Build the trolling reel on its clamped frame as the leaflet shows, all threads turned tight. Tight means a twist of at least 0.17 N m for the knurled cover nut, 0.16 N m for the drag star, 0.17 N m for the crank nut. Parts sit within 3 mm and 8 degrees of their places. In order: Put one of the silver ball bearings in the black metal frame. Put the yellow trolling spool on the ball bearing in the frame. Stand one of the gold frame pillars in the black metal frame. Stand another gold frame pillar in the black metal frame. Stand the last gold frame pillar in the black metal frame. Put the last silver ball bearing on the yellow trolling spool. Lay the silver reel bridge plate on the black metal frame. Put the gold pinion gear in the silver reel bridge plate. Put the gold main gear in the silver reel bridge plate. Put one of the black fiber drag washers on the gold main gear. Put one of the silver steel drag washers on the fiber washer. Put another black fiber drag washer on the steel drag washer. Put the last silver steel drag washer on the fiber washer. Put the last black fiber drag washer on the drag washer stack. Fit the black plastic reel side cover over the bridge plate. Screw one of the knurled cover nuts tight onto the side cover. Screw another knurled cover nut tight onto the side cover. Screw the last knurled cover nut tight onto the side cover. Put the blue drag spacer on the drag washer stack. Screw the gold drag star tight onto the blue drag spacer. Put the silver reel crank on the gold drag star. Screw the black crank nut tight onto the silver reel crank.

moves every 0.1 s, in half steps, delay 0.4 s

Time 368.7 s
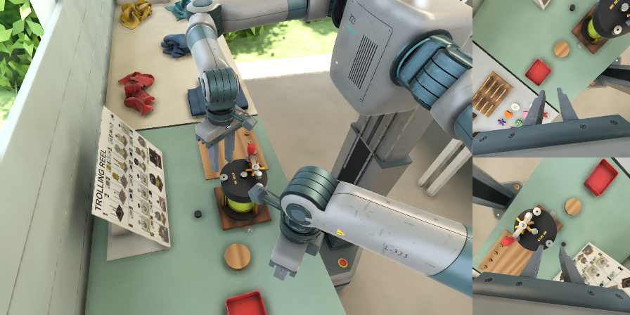C548 R485659385501600500438501422041e477590469 L525650310500600500544500590031e600569272

R473640495
R487620498497500503500
R494590500
R500562503
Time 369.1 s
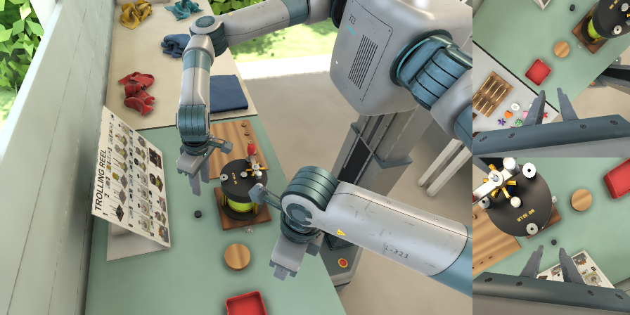C548 R472683381501600501458501409041e481603464 L525650310500600500544500590031e600569272

R501538501
hold
hold
hold
